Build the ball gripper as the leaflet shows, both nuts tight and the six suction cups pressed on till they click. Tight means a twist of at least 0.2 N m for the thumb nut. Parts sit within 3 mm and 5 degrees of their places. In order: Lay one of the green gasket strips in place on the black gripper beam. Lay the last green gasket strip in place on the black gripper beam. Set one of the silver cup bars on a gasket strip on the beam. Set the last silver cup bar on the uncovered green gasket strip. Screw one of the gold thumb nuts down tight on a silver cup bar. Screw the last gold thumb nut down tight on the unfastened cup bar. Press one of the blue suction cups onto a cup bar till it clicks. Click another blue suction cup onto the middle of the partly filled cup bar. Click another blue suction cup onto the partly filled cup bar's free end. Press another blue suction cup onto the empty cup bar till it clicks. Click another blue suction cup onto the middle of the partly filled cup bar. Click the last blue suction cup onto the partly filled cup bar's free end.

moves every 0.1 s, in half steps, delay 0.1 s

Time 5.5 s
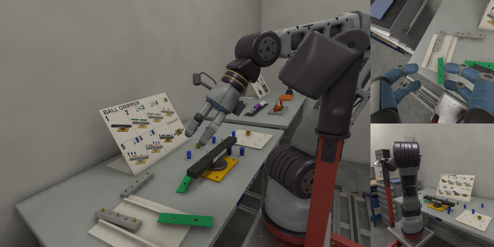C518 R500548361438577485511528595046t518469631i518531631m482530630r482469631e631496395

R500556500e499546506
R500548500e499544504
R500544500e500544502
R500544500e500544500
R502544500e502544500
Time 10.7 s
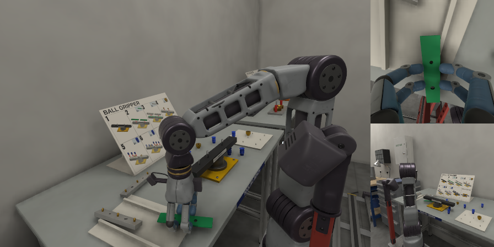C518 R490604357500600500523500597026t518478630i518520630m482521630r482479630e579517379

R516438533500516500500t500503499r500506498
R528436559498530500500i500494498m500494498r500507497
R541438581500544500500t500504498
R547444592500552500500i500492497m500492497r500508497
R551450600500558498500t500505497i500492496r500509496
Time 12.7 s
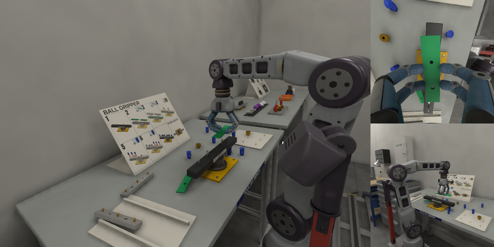C518 R533575443499600499584500445026t518478630i518520630m482521630r482479630e585519364

R504526507
hold
hold
hold
R502502500
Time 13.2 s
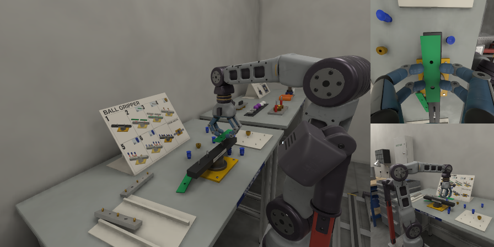C518 R535581446500600500580500440026t518478630i518520630m482521630r482479630e584518365

R506502501498502500500
R506504500
R504508499
R500512500
R500514500
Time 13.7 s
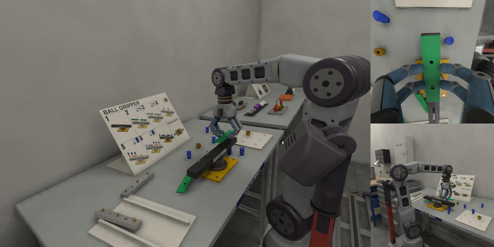C518 R536582446500600499580500440026t518478630i518520630m482521630r482479630e584518365

R500512500
R500512500
R500512500
R500512500
R500512500
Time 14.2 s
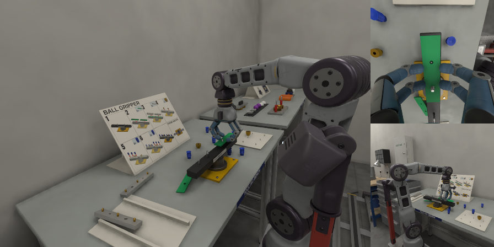C518 R536585446500600499580499440026t518478630i518520630m482521630r482479630e584518365

R500512500
R500512500
R500512500
R500512500
R500512500
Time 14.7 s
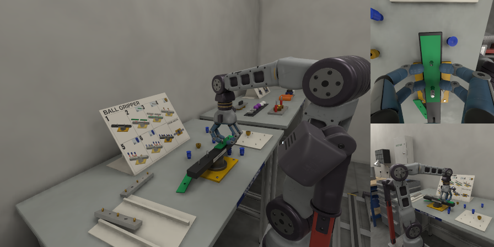C518 R536589446500600499580499440026t518478630i518520630m482521630r482479630e584518365

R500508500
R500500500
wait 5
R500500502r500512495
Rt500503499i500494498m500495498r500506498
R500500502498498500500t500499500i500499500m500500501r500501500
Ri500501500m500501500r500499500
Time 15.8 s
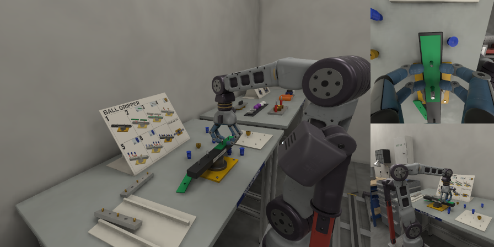C518 R536589446500600499580499440026t518478630i518520630m482521630r482479630e584518365

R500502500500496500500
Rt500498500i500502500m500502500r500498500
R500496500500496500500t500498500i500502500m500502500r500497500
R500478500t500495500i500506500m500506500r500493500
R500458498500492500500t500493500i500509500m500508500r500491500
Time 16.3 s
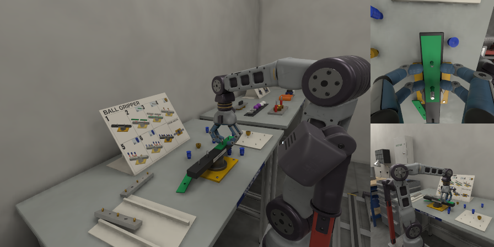C518 R536589446500600499581499442030t518476630i518522630m482522630r482477630e584518366

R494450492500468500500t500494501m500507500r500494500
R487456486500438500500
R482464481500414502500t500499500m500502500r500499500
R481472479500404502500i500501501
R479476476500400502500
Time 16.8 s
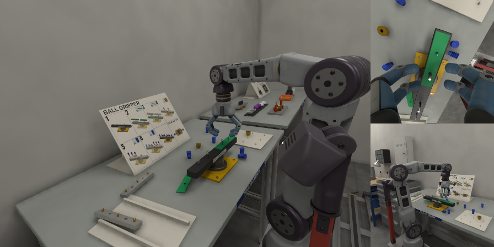C518 R533578444500600499597500477046t518469631i518531630m482530630r482470631e585519365

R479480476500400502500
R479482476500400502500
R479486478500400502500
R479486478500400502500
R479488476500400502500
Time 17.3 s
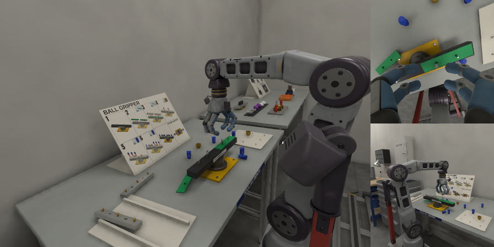C518 R528573438500600499579501561046t518469630i518531631m482531630r482469631e587519365

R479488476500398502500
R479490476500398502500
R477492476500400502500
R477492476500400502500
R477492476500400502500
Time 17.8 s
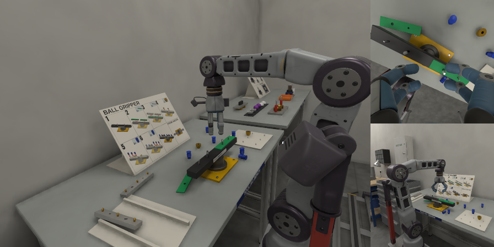C518 R522570431499600499502501600046t518469630i518531631m482531630r482469631e589519366

R477494476500400502500
R478496474500400502500
R476496473500400502500
R476496473500400502500
R475498475500400502500
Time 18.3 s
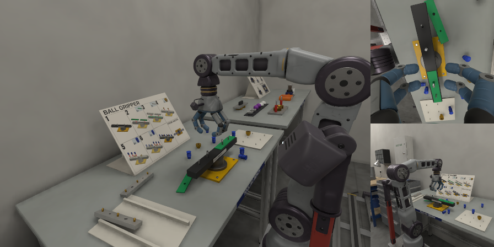C518 R517569425500600498424501564046t518469630i518531631m482531630r482469631e590519367

R476500473500398502500
R476500473499398504500
R474500473501400504500
R474502473501400504500
R474504471500400502500
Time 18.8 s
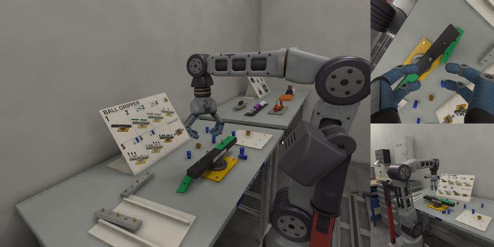C518 R510569418499600498402499481046t518469630i518531631m482531630r482469631e590519370

R474506471500400502500
R472508470501400502500
R471510468501400502500
R469514467500400502500
R469516467499400504500
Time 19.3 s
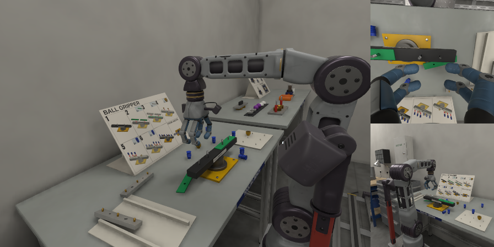C518 R503570410499600498454498411046t518469630i518531631m482531630r482469631e589518373

R468518465499400504500
R466522463501400504500
R463530460501402502500
R461536457501404502500
R458546454499410504500
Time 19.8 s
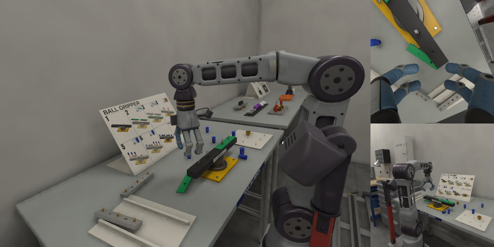C518 R495576401499600498539498408046t518469630i518531631m482531630r482469631e586518376

R458554452499422504500
R463558458500444502500
R471550468500466502500
R482532483500484502500
R494510492
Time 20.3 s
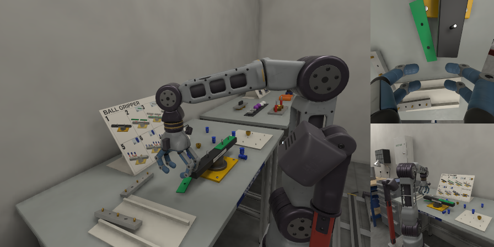C518 R485589390499600497584499446046t518469630i518531631m482531630r482469631e579517378

hold
hold
R476506504
R451514506
R438520509
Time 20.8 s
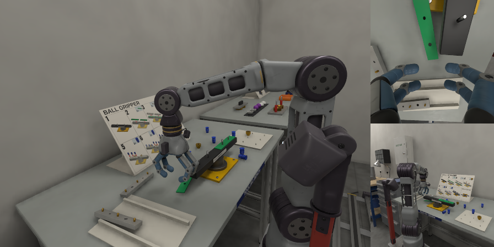C518 R483590389498600497585500448046t518469630i518531631m482531630r482469631e577517378

R445520507
R474526504
R509532498
R542536496
R557540494502502500500
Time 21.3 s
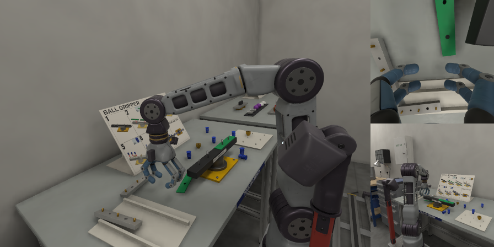C518 R474597390499600497585499448046t518469630i518531631m482531630r482469631e567518380

R553536495
R536530495
R517528498
R506526500
R500516500
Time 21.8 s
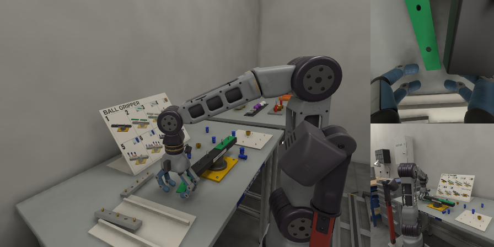C518 R484605389498600498585500447046t518469630i518531631m482531630r482469631e576517379

hold
R500500500
hold
Rt500503500i500498499m500498500r500502500
R500502500t500507500i500494499m500495500r500505500
Rt500509500i500491500m500492500r500508500
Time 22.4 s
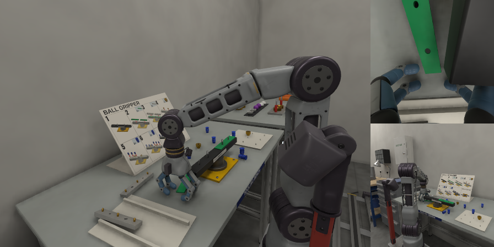C518 R484608389498600498585500447044t518471630i518530631m482530630r482470631e575517379

R500502500t500510500i500489500m500490500r500510500
Rt500508500i500490500m500490500r500511500
R500500500500502500500t500497500i500498499m500498499r500502499
Rt500499498i500493496m500496497r500503497
R500502500498504500500t500503496i500489493m500493495r500506495
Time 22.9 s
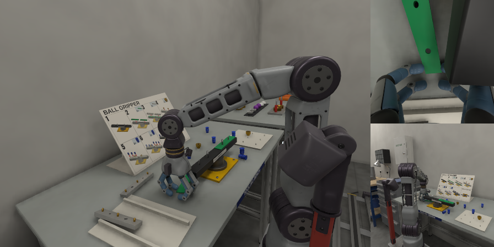C518 R484608389498600498585500447029t518477631i518523631m482519630r482481630e575517379

R500502500t500506497i500491495r500507496
R500502500500502500500t500510497i500489497m500491497r500509497
Rt500511497i500489498
Rt500511496
Ri500488496m500498500r500502500
